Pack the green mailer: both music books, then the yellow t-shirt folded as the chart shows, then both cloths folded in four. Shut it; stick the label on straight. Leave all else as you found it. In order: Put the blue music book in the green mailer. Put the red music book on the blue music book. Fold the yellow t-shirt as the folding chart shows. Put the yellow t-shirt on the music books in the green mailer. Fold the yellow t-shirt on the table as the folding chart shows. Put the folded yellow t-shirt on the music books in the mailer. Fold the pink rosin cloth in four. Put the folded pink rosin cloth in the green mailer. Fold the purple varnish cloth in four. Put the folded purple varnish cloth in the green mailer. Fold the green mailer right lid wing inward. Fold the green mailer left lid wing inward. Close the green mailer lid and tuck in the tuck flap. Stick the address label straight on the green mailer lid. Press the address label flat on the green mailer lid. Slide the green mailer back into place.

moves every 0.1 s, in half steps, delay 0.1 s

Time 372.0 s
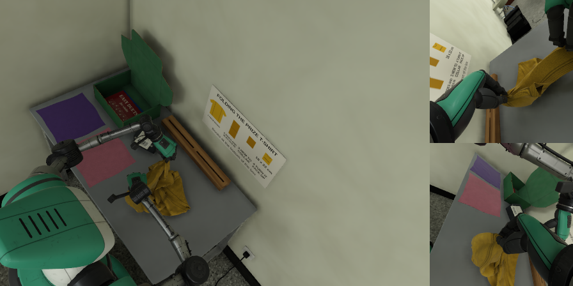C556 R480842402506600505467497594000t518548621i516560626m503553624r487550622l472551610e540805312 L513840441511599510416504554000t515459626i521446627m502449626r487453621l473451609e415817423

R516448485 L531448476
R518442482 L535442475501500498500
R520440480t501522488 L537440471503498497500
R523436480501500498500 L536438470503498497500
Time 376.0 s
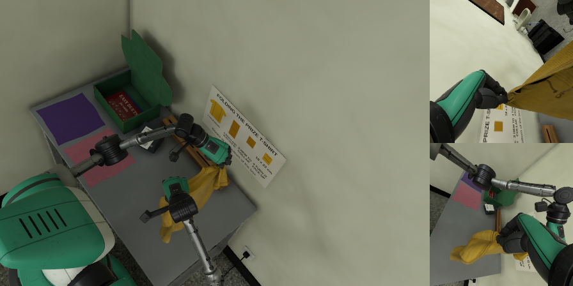C556 R515768363513598511467494594000t520550621i515560626m503552624r487549622l472551610e554775282 L556766398540590517421524557000t515459626i521446627m502449626r487453621l473451609e459784413

R515502479 L517502480500502494500e505500497
R524502465e501506459 L526504470499502492500
R531502458 L531504463501504490500
R536500452 L538502456500504487500
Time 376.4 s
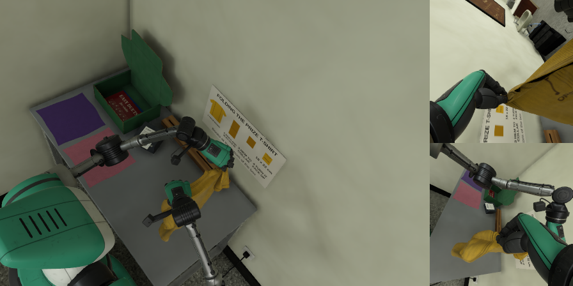C556 R519768359514598511467494594000t520550621i515561626m503552624r487549622l472551610e554776275 L560767394544589516423527558000t515459626i521446627m502450626r487453621l473451609e461785411

R538506449 L542508451499504486500
R541506446 L543508450497506485500
R544506445 L544508448499506483500
R544506445 L544508448499504486500
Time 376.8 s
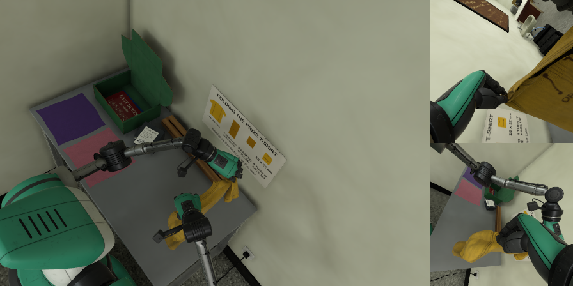C556 R529769347513598512467493594000t520550621i515561626m503552624r487550622l472551610e553780262 L571768383554583514429536561000t515459626i521446627m502450626r487453621l473451609e465788406

R541506446 L543510450499504486500
R537508450 L539510454498504487500e517502480
R535510456 L535512459496504489500e508496491
R535512459 L534514460498504490500e506490492
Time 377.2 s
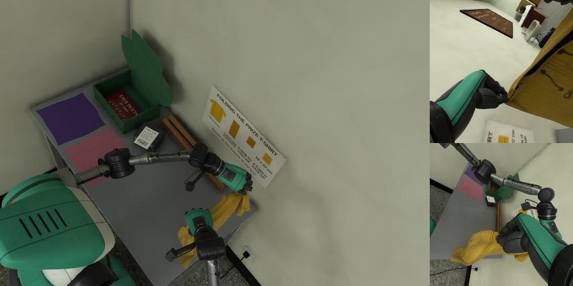C556 R536771338513598512467493594000t520550621i515561626m503552624r487550622l472551610e549782249 L579770374560579511434541562000t515459626i521446627m502449626r487453621l473451609e468788402

R534516458 L534518460497504492500e508490491
R534524458e463494432 L534524460497506492500e506490492
R532528459 L531530463497504492500e507488495
R527530465 L526532470495504493500e503492497
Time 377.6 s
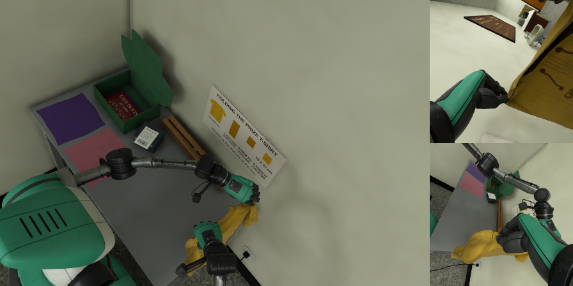C556 R544775329513598511467494594000t520550621i515561626m503552624r487550622l472551610e542781236 L586774366565576507438546563000t515459626i521446627m502449626r487453621l473451609e470786400

R518534476 L518534479497502495500e500496500
R510536488 L509538489e498500506
R504538495 L501540498
R499544502 L499544504
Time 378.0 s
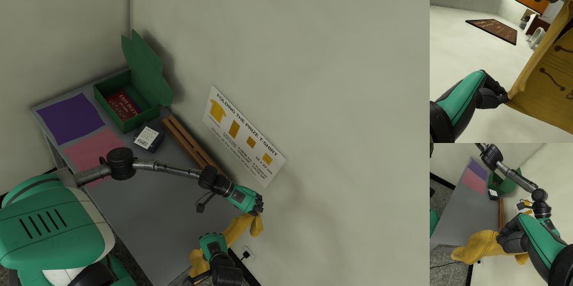C556 R547782325513598511467494594000t520550621i515561626m503552624r487550622l472551610e535777227 L590781361567574506440549563000t515459626i521446627m502449626r487453621l473451609e469786401

R497546503 L497548503
R497548503 L496548502
R495548503 L496548505
R489544509 L491544511499500502500
